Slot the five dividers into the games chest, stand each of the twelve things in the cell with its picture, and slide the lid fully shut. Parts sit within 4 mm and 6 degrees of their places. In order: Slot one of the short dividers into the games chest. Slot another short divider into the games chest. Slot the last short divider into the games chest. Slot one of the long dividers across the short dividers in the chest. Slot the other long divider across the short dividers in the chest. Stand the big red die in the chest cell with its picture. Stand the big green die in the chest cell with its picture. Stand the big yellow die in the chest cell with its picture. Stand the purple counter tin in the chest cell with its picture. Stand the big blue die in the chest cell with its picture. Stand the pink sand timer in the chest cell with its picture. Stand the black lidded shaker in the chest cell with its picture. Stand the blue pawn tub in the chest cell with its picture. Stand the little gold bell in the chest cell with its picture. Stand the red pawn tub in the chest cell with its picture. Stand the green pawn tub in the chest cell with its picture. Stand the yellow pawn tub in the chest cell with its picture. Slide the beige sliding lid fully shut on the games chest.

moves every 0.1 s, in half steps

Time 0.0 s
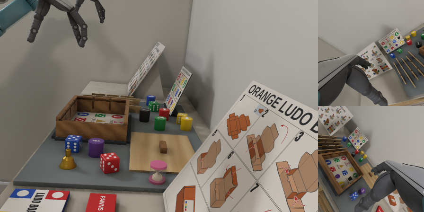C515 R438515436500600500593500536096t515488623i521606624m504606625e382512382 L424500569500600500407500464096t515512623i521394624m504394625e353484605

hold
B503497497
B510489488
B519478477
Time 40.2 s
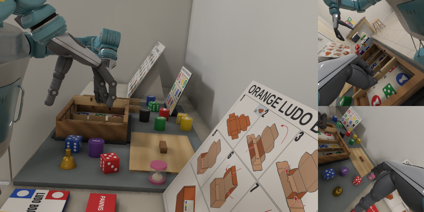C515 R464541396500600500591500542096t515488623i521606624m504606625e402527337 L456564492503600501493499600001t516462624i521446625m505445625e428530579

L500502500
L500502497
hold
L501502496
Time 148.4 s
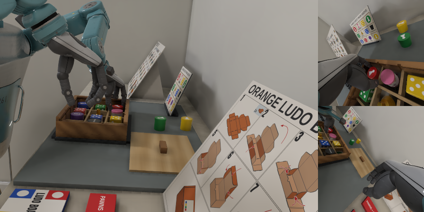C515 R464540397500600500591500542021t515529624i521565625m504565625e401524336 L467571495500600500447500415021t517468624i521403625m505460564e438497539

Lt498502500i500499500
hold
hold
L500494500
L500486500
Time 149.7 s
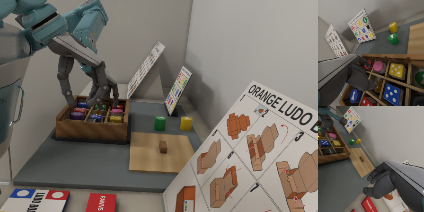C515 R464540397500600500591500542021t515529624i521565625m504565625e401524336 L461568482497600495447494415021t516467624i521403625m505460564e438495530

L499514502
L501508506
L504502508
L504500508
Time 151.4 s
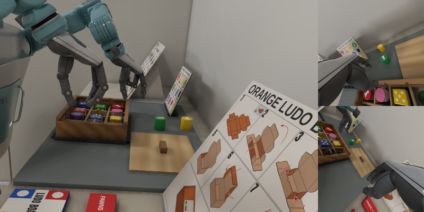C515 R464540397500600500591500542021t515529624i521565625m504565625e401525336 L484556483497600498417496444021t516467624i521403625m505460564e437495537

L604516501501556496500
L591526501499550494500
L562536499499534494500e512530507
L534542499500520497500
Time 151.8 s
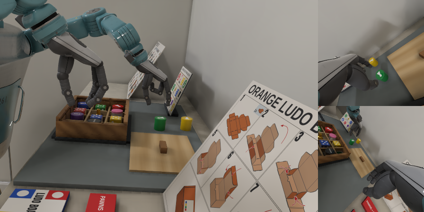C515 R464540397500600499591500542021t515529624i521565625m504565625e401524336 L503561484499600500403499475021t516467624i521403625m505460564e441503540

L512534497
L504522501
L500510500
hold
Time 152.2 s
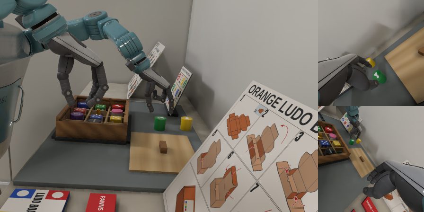C515 R464541397500600500591500542021t515529624i521565625m504565625e400524336 L504566483499600500402499478021t516467624i521403625m505460564e442505540

hold
hold
hold
L501514498501500498500
L500528497
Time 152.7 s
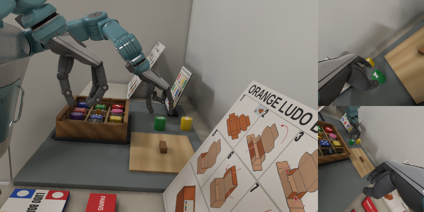C515 R464540397500600500591500542021t515529624i521565625m504565625e400524336 L504568483500600500402500478021t516467624i521403625m505460564e442506540

L500534497
L500530500
L497522500
L494512498
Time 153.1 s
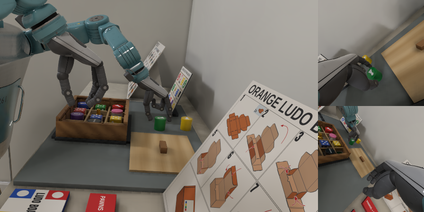C515 R464541397500600500591500542021t515529624i521565625m504565625e400524336 L504573483500600500402500478021t516467624i521403625m505460564e443509539

hold
hold
hold
Lt500492499i500505501
hold
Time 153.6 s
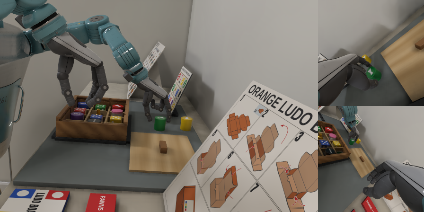C515 R464540397500600500591500542021t515529624i521565625m504565625e400524336 L503574483500600500402500478016t516463624i521405626m505460564e443509539

Lt500492499
Lt500495499
hold
Lt500495499i500499500
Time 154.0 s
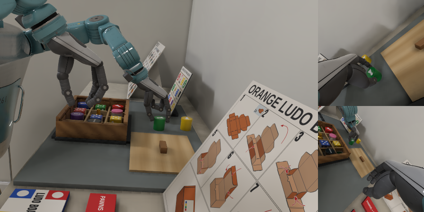C515 R464540397500600500591500542021t515529624i521565625m504565625e400524336 L503574483500600500402500478010t516458623i521407626m505460564e443509539

Li500499499
hold
Lt500499500
Lt500503500
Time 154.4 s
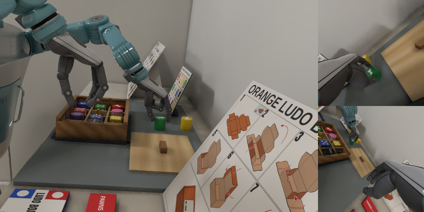C515 R464540397500600500591500542021t515529624i521565625m504565625e400524336 L503574483500600500402500478009t515456623i522405625m505460564e443509539

Lt500505501
hold
Lt500499500
hold
Li500507501
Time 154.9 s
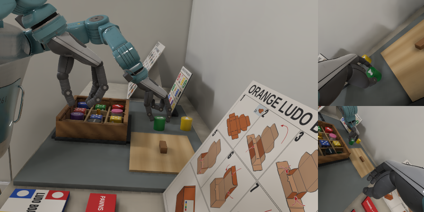C515 R464540397500600500591500542021t515529624i521565625m504565625e400524336 L503574483500600500402500478011t515458624i521406625m505460564e443509539

hold
Li500507501
Li499507501
Lt501499500
Lt501499499i499507500
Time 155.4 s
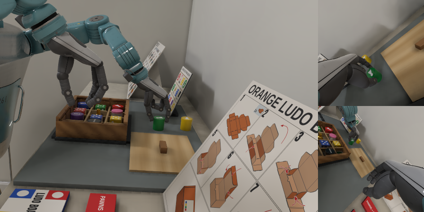C515 R464540397500600500591500542021t515529624i521565625m504565625e400524336 L504573483500600500402500478010t515460624i521410626m505460564e443509539

Lt501499500
hold
hold
hold
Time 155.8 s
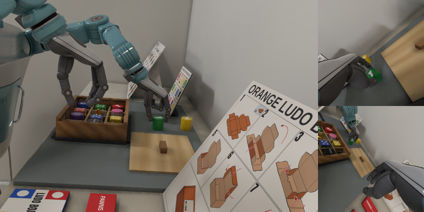C515 R464540397500600500591500542021t515529624i521565625m504565625e400524336 L504573483500600500402500478011t515462625i521412626m505460564e443509539

hold
L499476502
L497446500
L495414496500504497500e483456505
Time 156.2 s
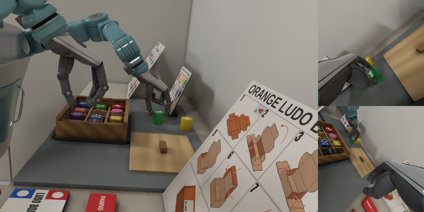C515 R464541397500600500591500542021t515529624i521565625m504565625e400524336 L503566483500600500402500478012t515463625i521412626m505460564e442507540

Re502500501 L486402489500510500500e479448504
L463410473500526500500e478454511
L440432457500542500500e479464519
L422460443500554500500e484478523
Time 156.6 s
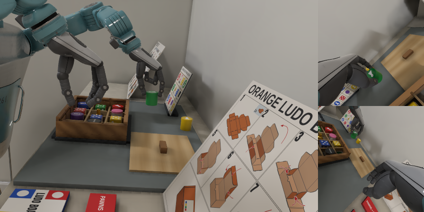C515 R464540397500600500591500542021t515529624i521565625m504565625e400524336 L494549476501600500400501500012t515463625i521412626m505460564e438497542

L413486436502560501500e491490518
L411504435500562503500e498502512
L416514438499560502500e501506508
L430532447499552502500e508518506
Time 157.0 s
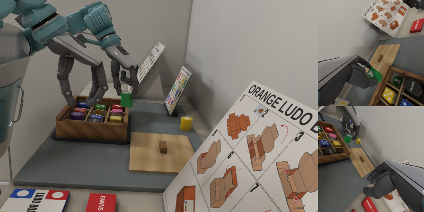C515 R464541397500600500591500542021t515529624i521565625m504565625e401525336 L476551463501600500410501543012t515463625i521412626m505460564e437496545

L446552459499538502500
L469558475499522502500
L487552490500510500500
L498538499
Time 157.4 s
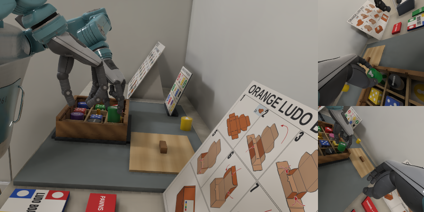C515 R464540397500600500591500542021t515529624i521565625m504565625e401525336 L470561459501600500417501555012t515463625i521412626m505460564e439502545

L500524500
hold
L500502500
hold
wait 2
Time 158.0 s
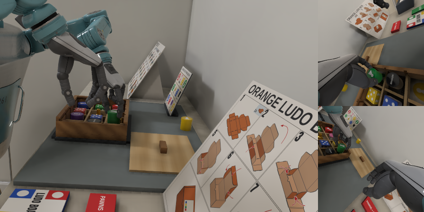C515 R464540397500600500591500542021t515529624i521565625m504565625e401525336 L470563459501600500417501555012t515463625i521412626m505460564e440504545

L500508497500490500500
L499516494500482500500
L499522494500486500500
L501524498
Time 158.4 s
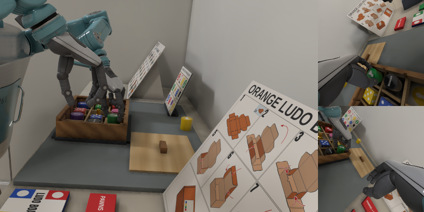C515 R464541397500600500591500542021t515529624i521565625m504565625e401525336 L470567458501600500412501548012t515463625i521412626m505460564e441504542

L500524500e504508495
L500518500e502504494
L501514498e501502498
L503510500
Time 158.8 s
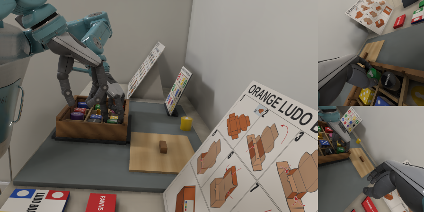C515 R464541397500600500591500542021t515529624i521565625m504565625e401525336 L471571458501600500412501548012t515463625i521412626m505460564e442506541

hold
hold
hold
Lt501504500i500495500
Lt502503499i500494499
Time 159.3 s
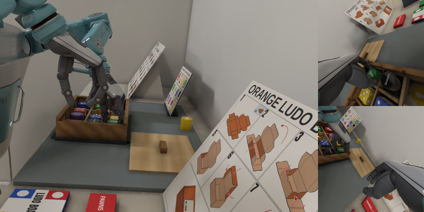C515 R464540397500600500591500542021t515529624i521565625m504565625e401525336 L471571458501600500412501548014t516464625i521411626m505460564e442506541

Li500493499
L500500500t500505500i500493499
Lt498506501
Li499495499
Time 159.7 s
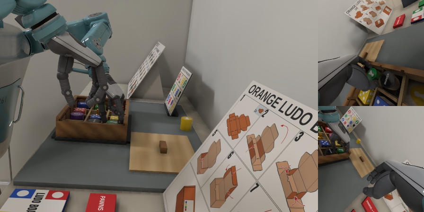C515 R464540397500600500591500542021t515529624i521565625m504565625e401525336 L470571458501600500412501548021t516469625i521408626m505460564e442506541

Li499496500
Lt498503501i499497500
Lt498503500i499499500
Lt498503500i499501500
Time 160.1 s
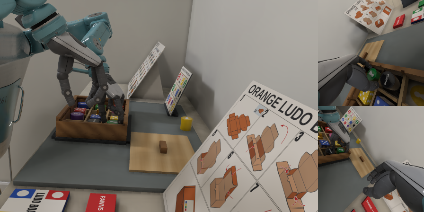C515 R464540397500600500591500542021t515529624i521565625m504565625e401525336 L470571458501600500412500548024t514472625i521408626m505460564e442506541

Lt498503500i500500499
Lt501500500i500499499
Lt501498500i500498499
L502498501i500497499
L502490501t501498500i500496500
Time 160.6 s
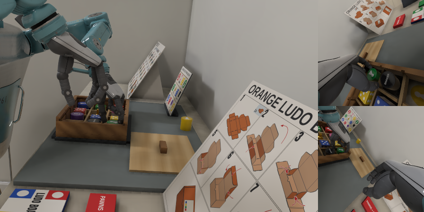C515 R464540397500600500591500542021t515529624i521565625m504565625e401525336 L470571458501600500412501548022t514472625i521409626m505460564e442506541

L500484503i499497500
L498480503i499499500
L488480511502498504500i498499500
L471484523505500509500t500499500i500501500
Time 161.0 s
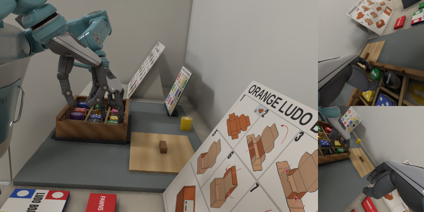C515 R464541397500600500591500542021t515529624i521565625m504565625e401525336 L469567460499600501412499547023t515471625i520407626m505460564e441504542

L460490535507500513500t500498499
L452498541508500516500t500497499i501501500
L458508533507498513500t500497499
L478516518
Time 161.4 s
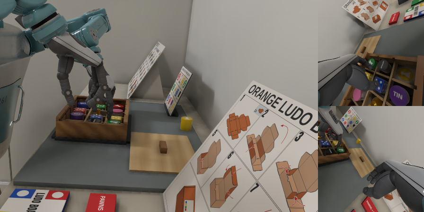C515 R464540397500600500591500542021t515529624i521565625m504565625e401525336 L460567467490599506412489547019t515468624i521408626m505460564e439502548

L495518503t500498500
L504512498
L507504495
L505500494
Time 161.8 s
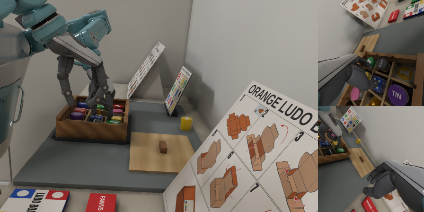C515 R464540397500600500591500542021t515529624i521565625m504565625e401525336 L460569467490599506412488547018t515467625i521408626m505460564e439503548

hold
L500498500
hold
hold
hold
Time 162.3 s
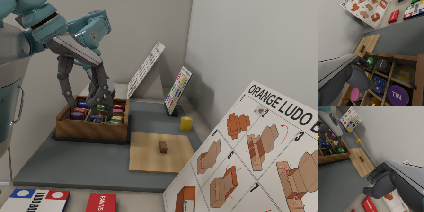C515 R464540397500600500591500542021t515529624i521565625m504565625e401525336 L460569466490599506412488547018t515467625i521408626m505460564e439503547

L500478500e495484503
L508456503e487474507
L540454517498500499500e488486521
L575468531497498498500e494506526
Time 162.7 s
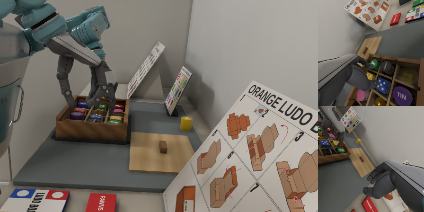C515 R464540397500600500591500542021t515529624i521565625m504565625e400524336 L464562468490599506412489547018t515467625i521408626m505460564e438500549

L599482540498498496500e500516526
L604490542497498495500e501520521
L607494542497498495500
L608498545498498493500
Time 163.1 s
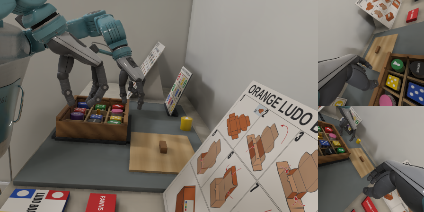C515 R464540397501600500591500542021t515529624i521565625m504565625e400524336 L485559476493600503411492546018t515467625i521408626m505460564e438504553

L608502545498496493500
L607502542
L603502541497498495500
L600504538498498493500e516526474
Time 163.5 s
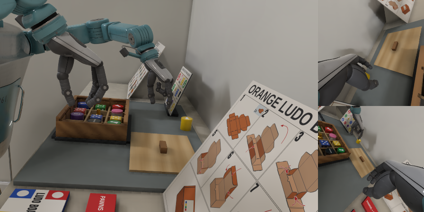C515 R464541397500600500591500542021t515529624i521565625m504565625e400524336 L507559485496600501410496544018t515467625i521408626m505460564e441511551

L595508537498498493500e517524465
L589512535499498494500
L567520528499498494500
L542526518
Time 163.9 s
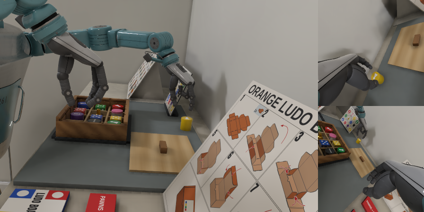C515 R464541397500600499591500542021t515529624i521565625m504565625e401525336 L525562492499600500410499543018t515467625i521408626m505460564e444517544

L521522509
L509516502
L501508498
hold
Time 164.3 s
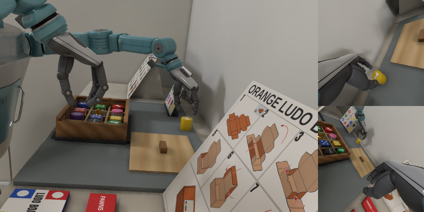C515 R464540397500600500591500542021t515529624i521565625m504565625e401525336 L528566493500600500410500543018t515467625i521408626m505460564e445520542

hold
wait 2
Lt500504500i500497500
hold
Li500497500
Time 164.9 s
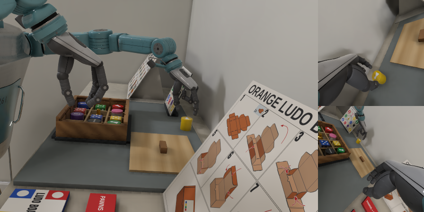C515 R464541397500600500591500542021t515529624i521565625m504565625e401525336 L528566493500600500410500543023t515470625i521405626m505460564e445520542

Lt500502500i500497500
Li500497500
Li500497500
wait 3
L503516500500498500500
L504530501
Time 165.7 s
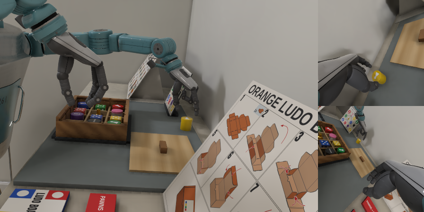C515 R464540397500600500591500542021t515529624i521565625m504565625e401525336 L528567493500600500409500542026t515471625i521401626m505460564e445521542

L503536500
L500530500498500499500
L495522503
L491512505
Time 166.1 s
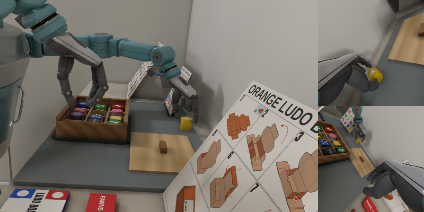C515 R464541397500600500591500542021t515529624i521565625m504565625e401525336 L528573493500600500409501542026t515471625i521401626m505460564e445524543

L492504504
L496500502
hold
hold
Lt500492499i500499499
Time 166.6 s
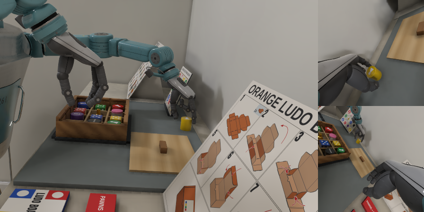C515 R464540397500600500591500542021t515529624i521565625m504565625e401525336 L527574494500600499409501542026t515471625i521401626m505460564e445524545

Li501502500
Lt500492499
Lt501492499i500504501
Lt501492499i500504501
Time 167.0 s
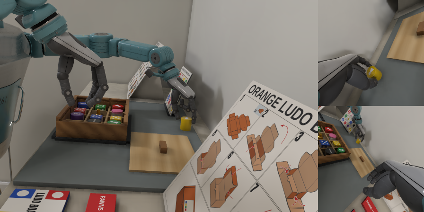C515 R464540397500600500591500542021t515529624i521565625m504565625e401525336 L527574494500600499409501542016t515462623i522403626m505460564e445524545

Li500503500
Lt500497500
Lt500498499
Li499502500
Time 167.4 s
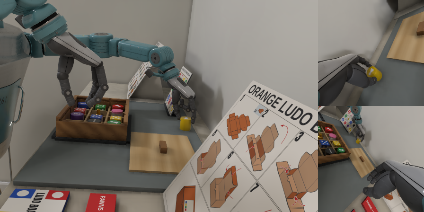C515 R464540397500600500591500542021t515529624i521565625m504565625e401525336 L527574494500600499409501542010t516457623i522405626m505460564e445524545

Lt500499499i499504500
Lt500499499
Lt500497499
Lt500495498
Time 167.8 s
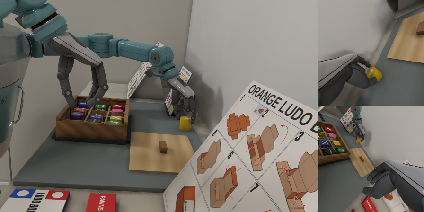C515 R464540397500600500591500542021t515529624i521565625m504565625e401525336 L527574494500600499409501542010t516458623i521407626m505460564e445524545

L500486500
L498462499500502500500
L483438492500510500500e492462507
L458426479500526500500
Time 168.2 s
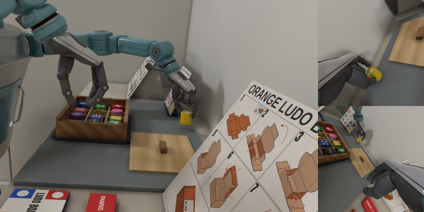C515 R464540397500600500591500542021t515529624i521565625m504565625e401525336 L526567493500600499410501545009t515457622i521406625m505460564e444520545

L435432469500542500500
L417450463502552501500
L407470457500560503500
L401482454499564502500
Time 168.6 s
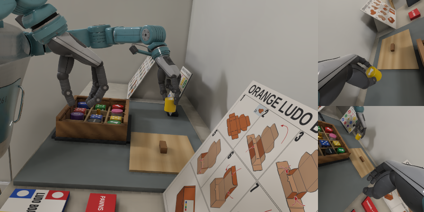C515 R464541397500600500591500542021t515529624i521565625m504565625e400524336 L510556486500600500431500572009t515457622i521406625m505460564e442516552

L401492454499564502500e494506521
L401498454500564503500
L399500453500564503500
L399502453499564502500
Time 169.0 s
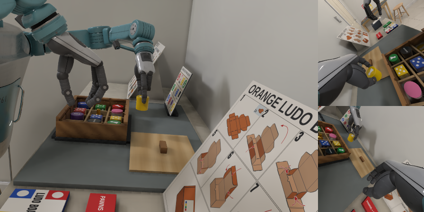C515 R464540397500600500591500542021t515529624i521565625m504565625e400524336 L489554476500600500470500595009t515457622i521406625m505460564e441518555

L399502453499564502500
L401502454499564502500e510508477
L404504454502562501500
L407504457502558501500
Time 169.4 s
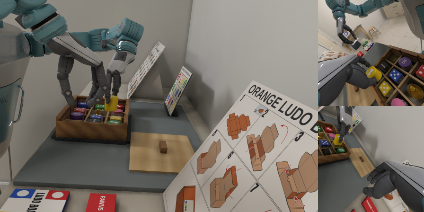C515 R464541397500600500591500542021t515529624i521565625m504565625e400524336 L469555467500600500515500599009t515457622i521406625m505460564e443520552

L411510458500556503500
L416514461499554502500
L434524468499542502500
L459532480500526500500e506516479
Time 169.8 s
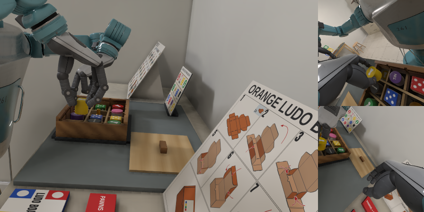C515 R464540397500600500591500542021t515529624i521565625m504565625e400524336 L452558459500600500550500587009t515457622i521406625m505460564e445524544

L481532492500512500500e503512492
L494524498
L500514500
hold
